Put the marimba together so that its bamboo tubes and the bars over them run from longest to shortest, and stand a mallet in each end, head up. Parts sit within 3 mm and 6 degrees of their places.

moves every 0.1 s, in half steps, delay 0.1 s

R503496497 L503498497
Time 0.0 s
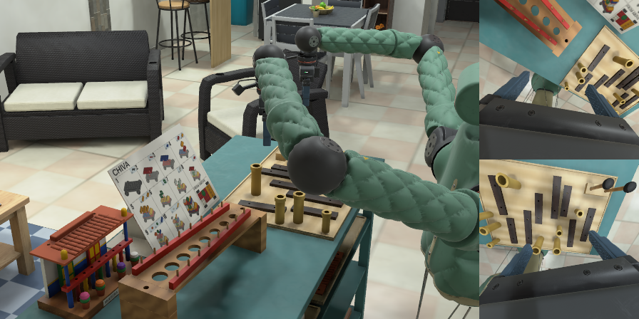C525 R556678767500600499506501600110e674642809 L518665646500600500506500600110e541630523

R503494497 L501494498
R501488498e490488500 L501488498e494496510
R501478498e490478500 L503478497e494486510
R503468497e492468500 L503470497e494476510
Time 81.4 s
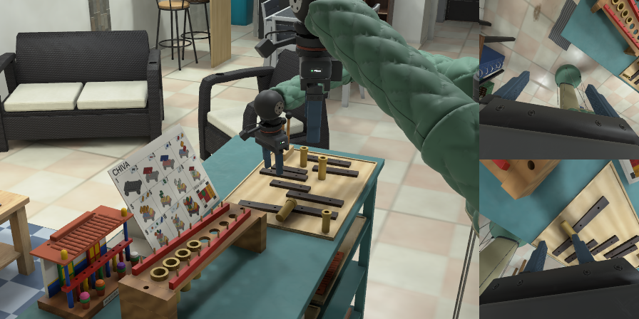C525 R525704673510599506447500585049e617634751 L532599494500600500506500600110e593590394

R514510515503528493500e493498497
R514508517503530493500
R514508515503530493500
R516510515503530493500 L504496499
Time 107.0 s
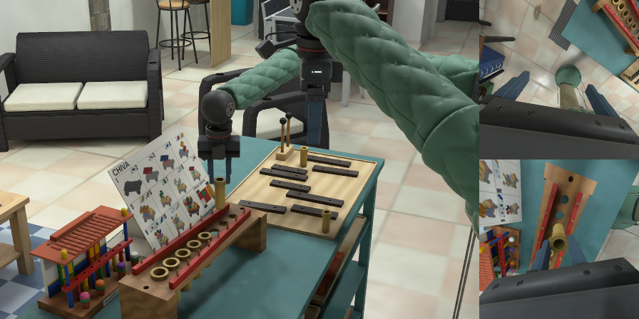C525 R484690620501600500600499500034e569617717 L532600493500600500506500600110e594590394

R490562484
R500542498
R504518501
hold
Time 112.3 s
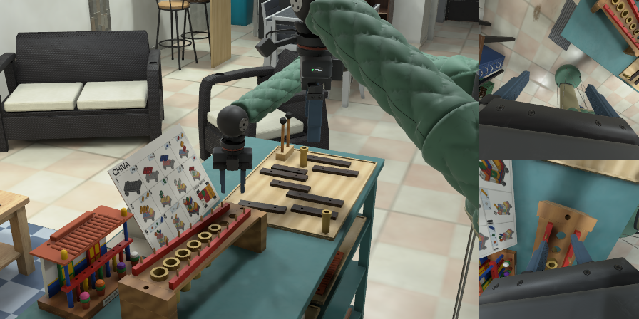C525 R495707646500600500600500500045e583625731 L532599494500600500506500600110e594590394

R545506598e569504550
R548508600e570506545
R548506600e569506542
R548508602e573510539
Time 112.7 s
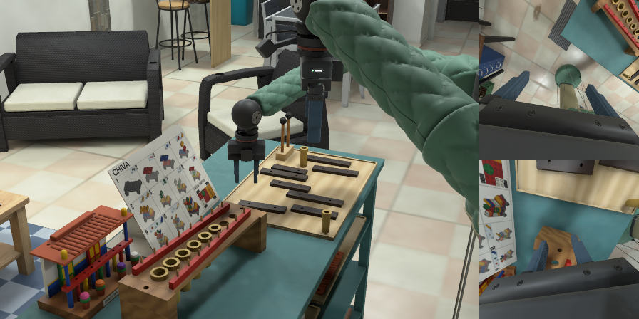C525 R505710668500600500600500500045e601626743 L532599494500600500506500600110e594590394

R546508600e567506534
R545508598e566502530
R546506600
R548506600
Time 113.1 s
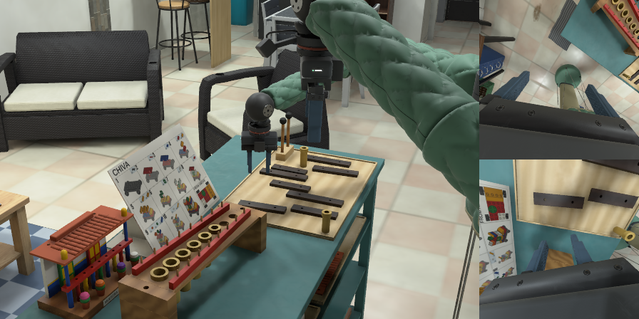C525 R515712690500600500600500500045e619626752 L532599494500600500506500600110e594590394

R547506598
R547506598
R548506600
R545506596
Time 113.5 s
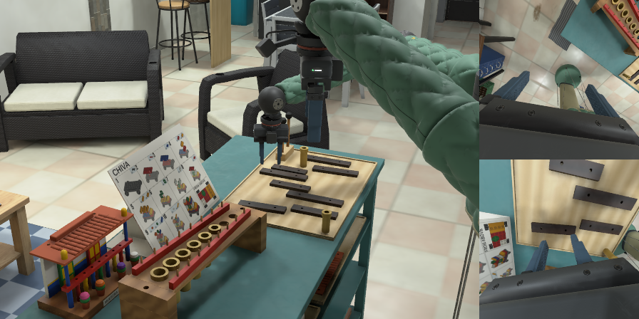C525 R525714712500600500600500500045e637628758 L532599494500600500506500600110e594590394

R546506600e554496512
R547506598
R545504598
R547506598
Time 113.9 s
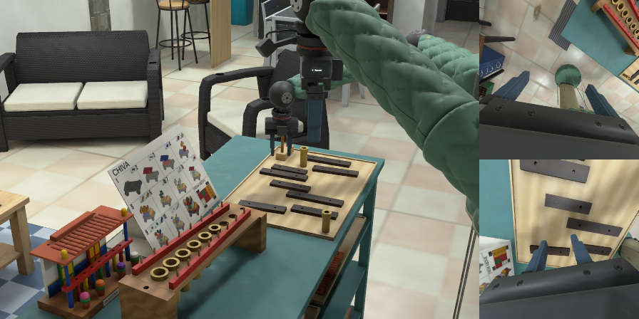C525 R534716734500600500600500500045e653628761 L532599494500600500506500600110e594590394

R548506600
R547506596
R548506600
R545504596500500500500
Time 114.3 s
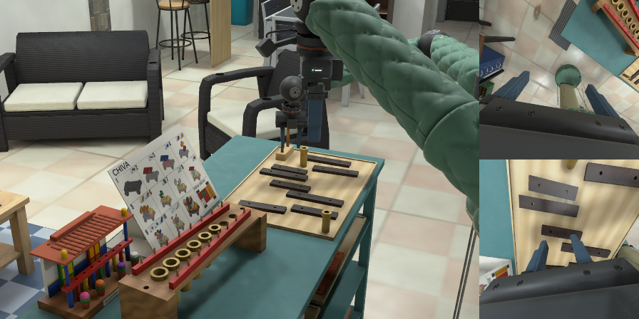C525 R544718756500600500600500500045e665628762 L532599494500600500506500600110e594590394

R545504596
R545506596
R546508594
R539512581
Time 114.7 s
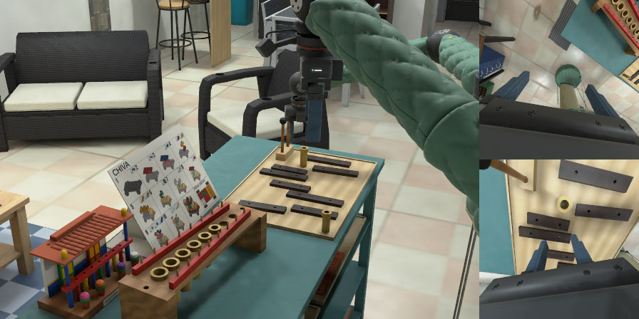C525 R554720778500600500600500500045e674628762 L532599494500600500506500600110e594590394

R534520566
R519528537
R507526513
R502516501
